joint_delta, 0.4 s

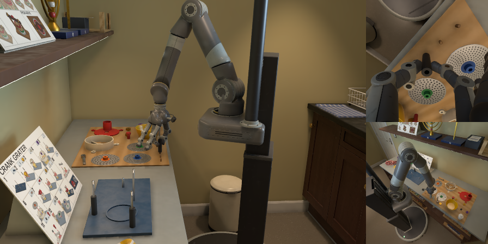R joints 20 24 14 140 -23 20 -58, 400 -43 75, 0 0 -100, 46 89 0, 13, tips 0 -20 175, 30 114 166, 0 16 177, -30 115 165. Torso joints 791. Base. Camera -135 1534 672, 24 -93 -28, -96 -26 3

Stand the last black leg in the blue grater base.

R525468526501514538468487t500512496i500486508m500482493r500487509 B500500500
